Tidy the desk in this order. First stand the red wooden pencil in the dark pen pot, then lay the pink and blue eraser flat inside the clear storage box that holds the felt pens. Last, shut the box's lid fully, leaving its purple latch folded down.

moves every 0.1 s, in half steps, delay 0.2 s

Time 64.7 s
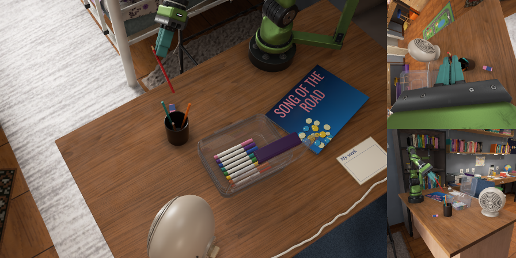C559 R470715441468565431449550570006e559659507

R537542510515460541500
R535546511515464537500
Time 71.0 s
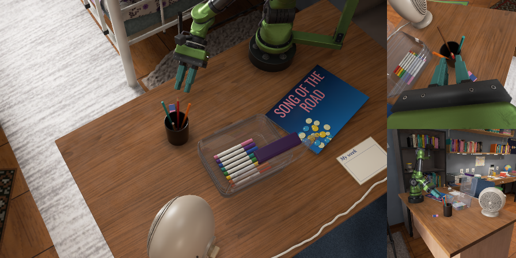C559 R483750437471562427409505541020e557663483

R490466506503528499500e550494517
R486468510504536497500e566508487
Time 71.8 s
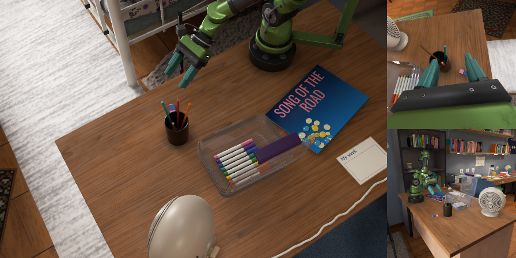C559 R477743441441566453440503580057e578667475

R485604515504540497500
R487602511503530499500
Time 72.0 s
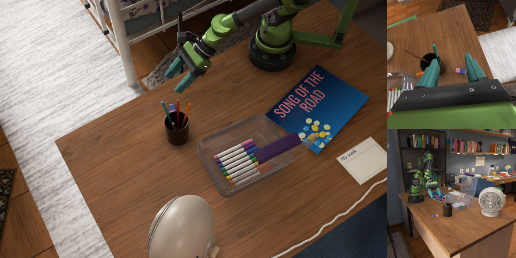C559 R475751443433567467458502591057e580673466

R487590507503518499500
R489570503501510498500
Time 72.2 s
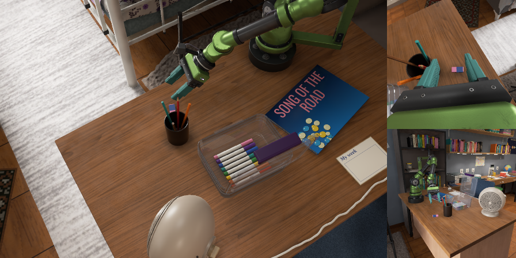C559 R473762444429568479473501596057e580681455

R491546500
R495528497
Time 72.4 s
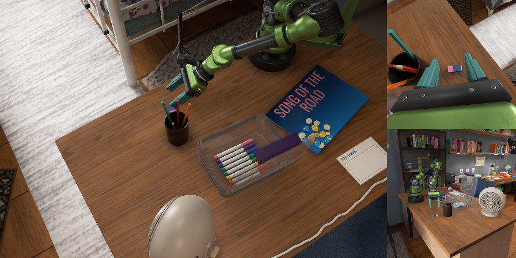C559 R472772445428568486480500598057e578691446

R498512499
hold
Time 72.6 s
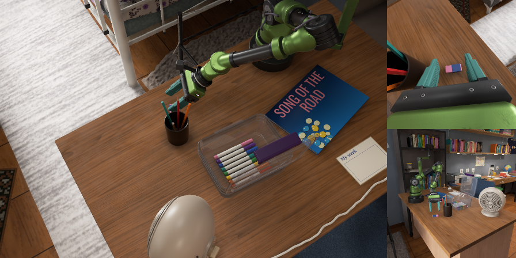C559 R471778445428568487482500598057e577697442

hold
hold
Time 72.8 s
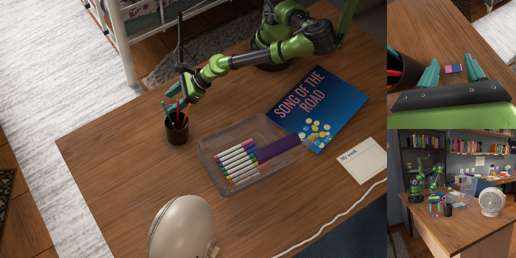C559 R471779445428568487482500598057e577699441

hold
R500506500
R498516499502502501500
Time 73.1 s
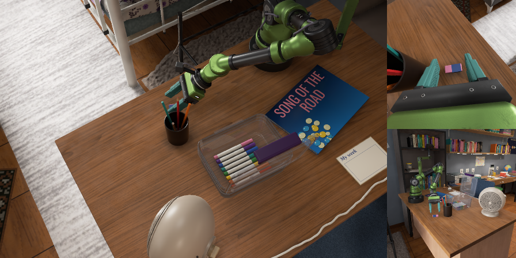C559 R471779445428568487482500598057e577699441

R498526499
R499530497500502500500
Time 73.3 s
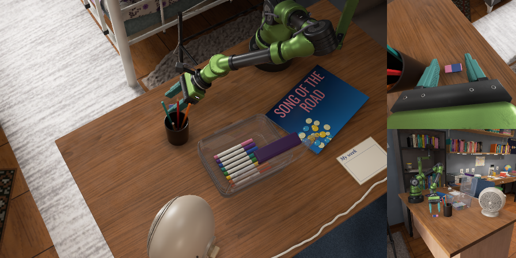C559 R471780445428568487482500598057e577699441

R501526498
R500520500
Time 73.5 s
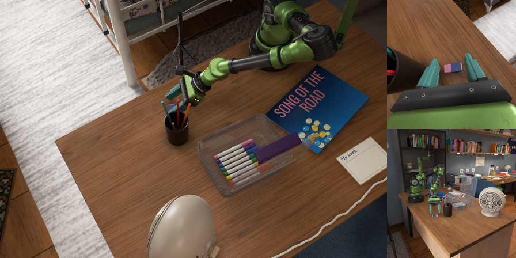C559 R470783445428568488483500599057e577702439

hold
hold
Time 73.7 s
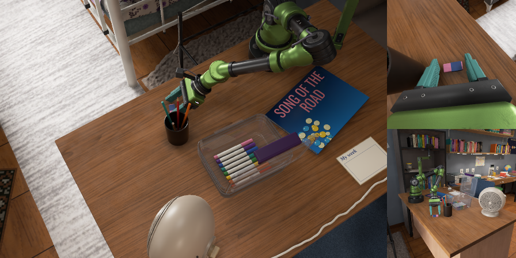C559 R471786445428568488483500599057e576705437

hold
R500500500500500500480
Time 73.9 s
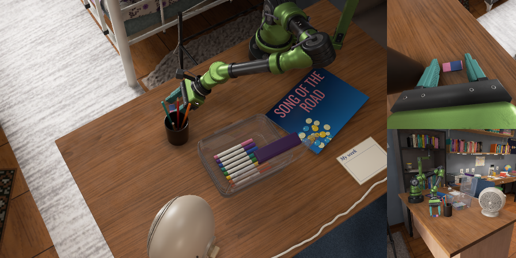C559 R470787445428568488483500599057e576707437

hold
hold
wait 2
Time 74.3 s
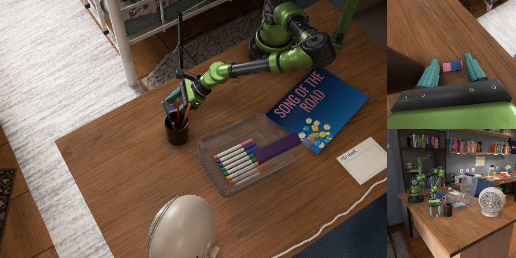C559 R470787445428568488483500599057e576707437

hold
R502494501
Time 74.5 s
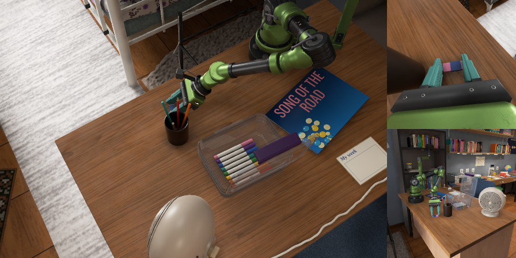C559 R470787445428568488483500599043e576707437

R502482501500500500494
R511464497
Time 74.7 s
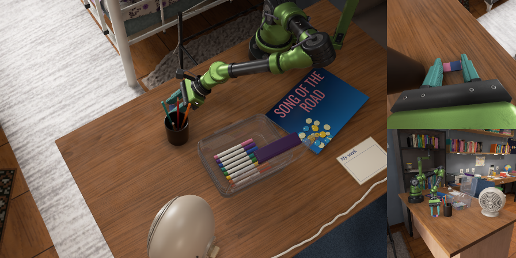C559 R471787445428568488483500599042e576707437

R526446493500498500500
R548436486500494500500
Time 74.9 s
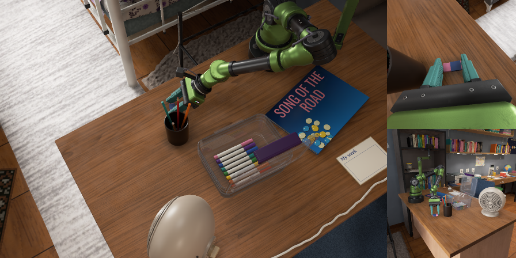C559 R471784445428568488483500599042e577705438

R570432478500492500500
R585432463500488500500
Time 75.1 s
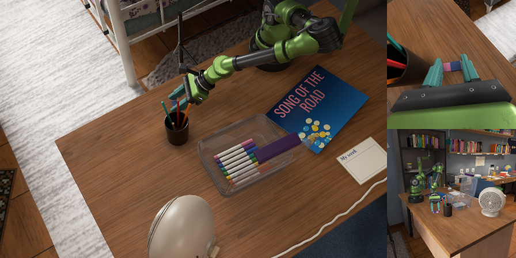C559 R475778444428568487482500598042e579698442

R591436451500486500500
R589442434500486500500
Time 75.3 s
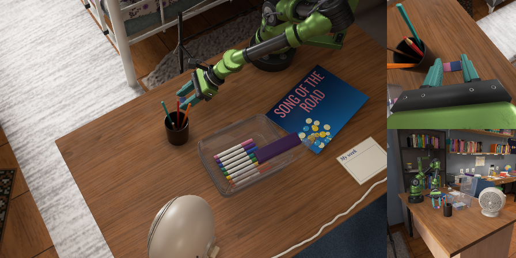C559 R483770441429568484479500598042e585688451

R579450417500484500500
R569458403500482500500e446450569
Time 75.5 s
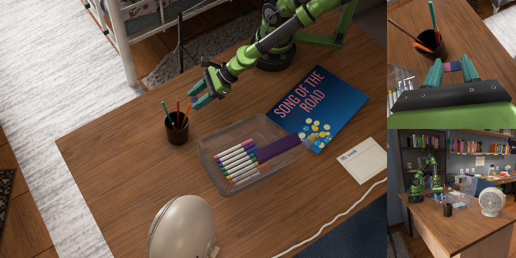C559 R493764436430568480473500596042e590677464

R559468391500484500500e440472528
R548478383500486500500e464496486
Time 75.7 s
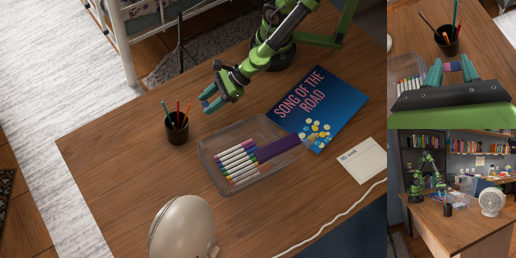C559 R501759426431568476468500595042e587669476

R539490378500486500500
R530502387500486500500
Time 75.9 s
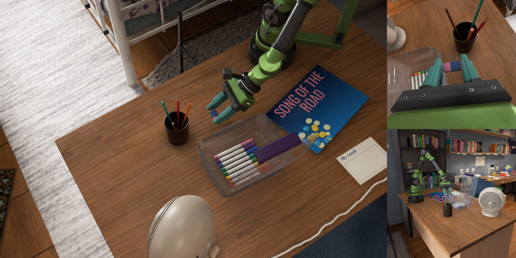C559 R507756414432568473462500593042e580666480

R520514402498490499500
R511518427498494499500
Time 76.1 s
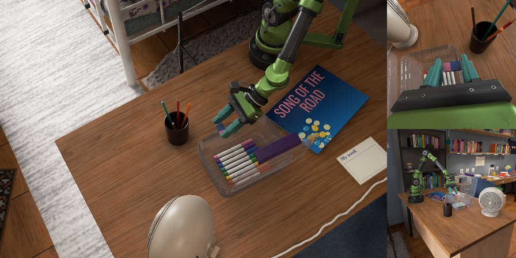C559 R511755402434568470458499591042e579667475

R503518454
R500514478499496502500
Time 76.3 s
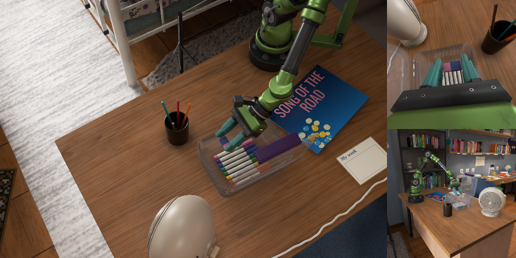C559 R513757392435569468455500590042e579671469

hold
hold
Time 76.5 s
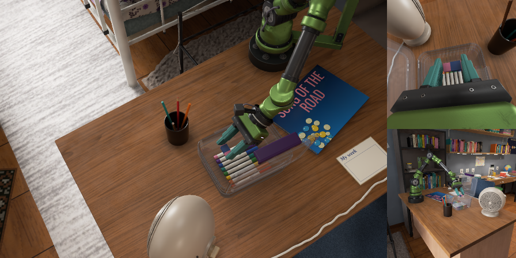C559 R513758388435568467455500589042e579673464

hold
hold
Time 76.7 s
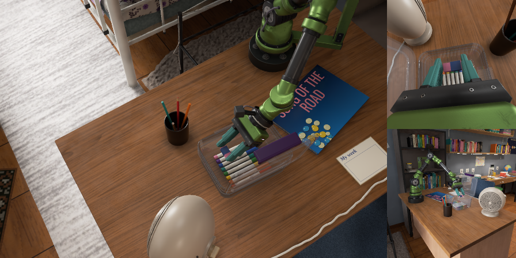C559 R513759388435568466454500589042e579674463

R496514498
R491534495
R487560491
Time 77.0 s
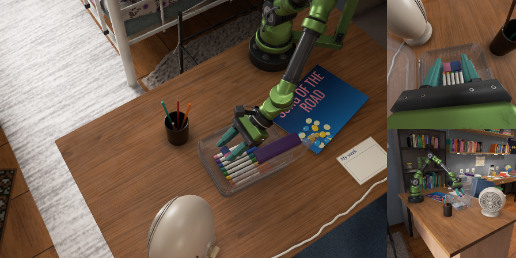C559 R513759388435568466454500589042e579674464

R483576489
R482580491
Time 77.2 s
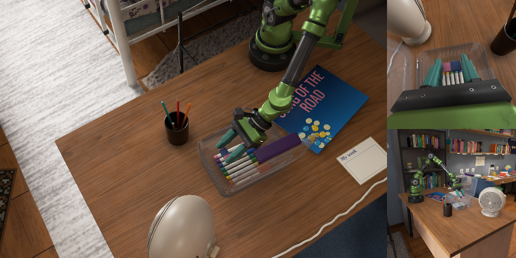C559 R513762387435568466454500589042e580676461

R484574492
R490560493
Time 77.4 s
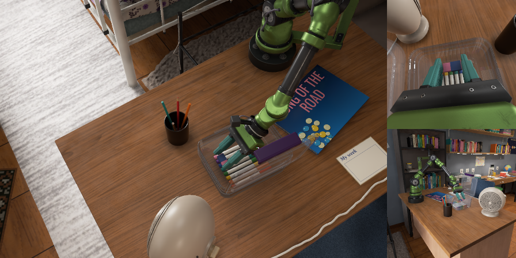C559 R511770386435568466454499589042e582682455

R493544496
R496528498
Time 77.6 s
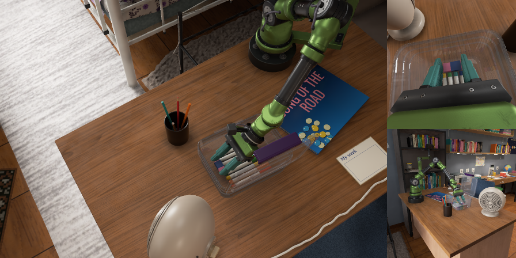C559 R509779385435568466454500589042e583688450

R500516500
hold
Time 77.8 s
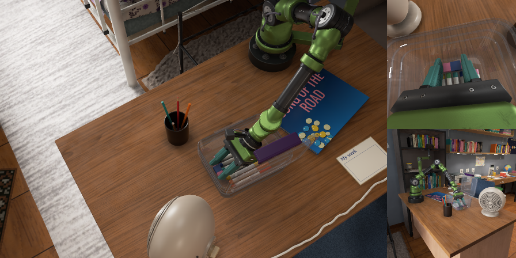C559 R508784385435568466454500589042e584693447

hold
R500500500
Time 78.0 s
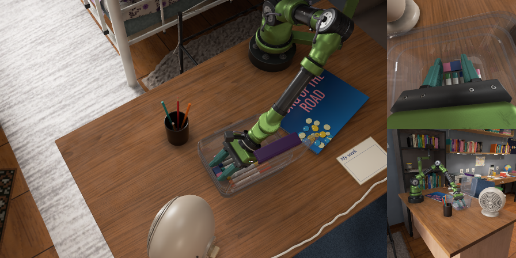C559 R508786385435568466454500589042e585694446

hold
R500500500500500500514
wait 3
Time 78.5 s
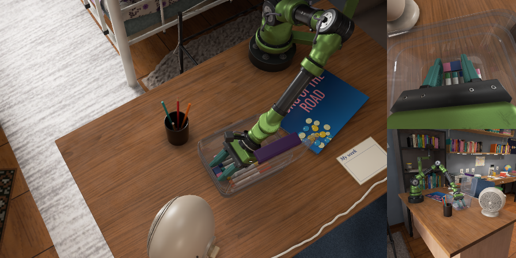C559 R508786385435568466454500589042e585694446

hold
hold
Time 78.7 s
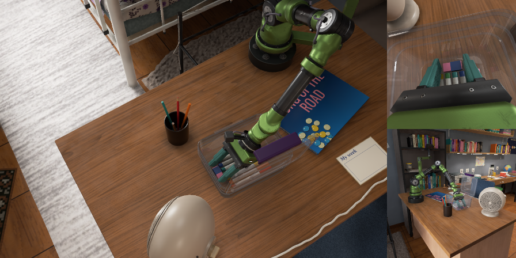C559 R508786385435568466454500589056e585694446

R500498500
R502488501
R504474502
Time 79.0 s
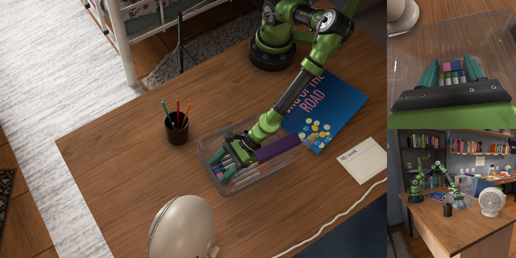C559 R508786385435568466454500589056e585694446

R510446503
R514420507
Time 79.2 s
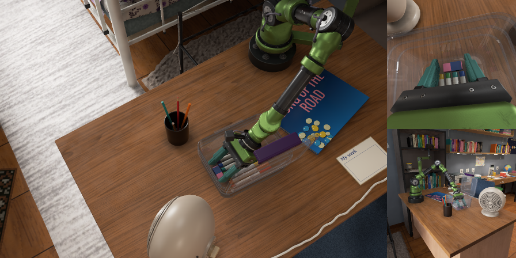C559 R508784385435568466454500589056e585693446

R520396510
R523382508
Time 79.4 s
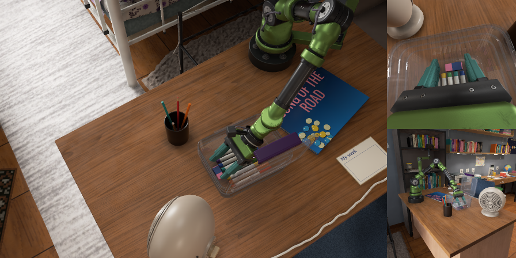C559 R510777385435568466454500589056e584689449

R523374503
R523372499502500501500e476448571
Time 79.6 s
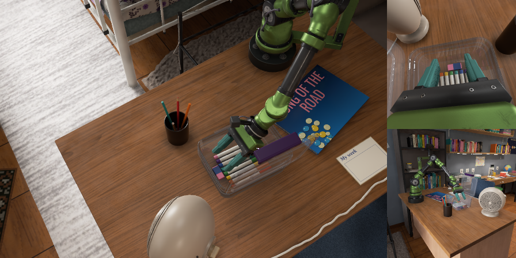C559 R512765386435568466454500589056e581680456

R524370492504500502500e483462559
R525370486e486474544
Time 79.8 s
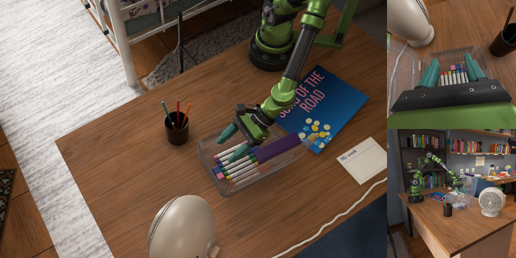C559 R514752387435568466454500589056e577673465

R527372483504500502500
R531374480505500503500
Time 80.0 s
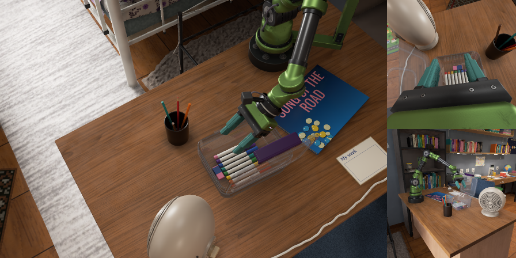C559 R517738386435568467453498588056e575668472

R534376477505502503500
R539378473504502505500
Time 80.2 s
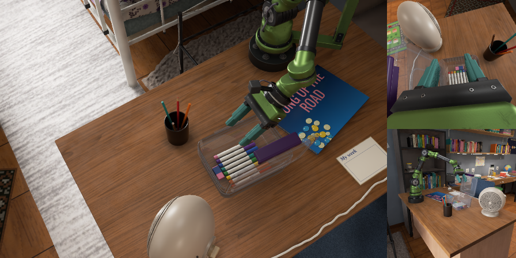C559 R520724384434568468453497588056e574666476

R549390467506500505500
R558408463508500506500
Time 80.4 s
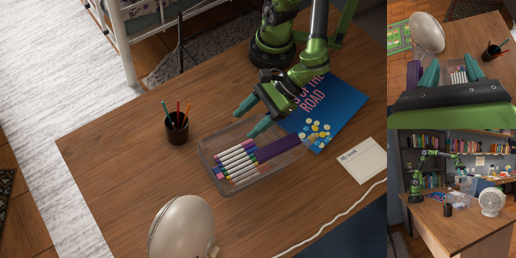C559 R524711381433568469454495589056e574666476

R567446458510500507500
R569488455510500507500
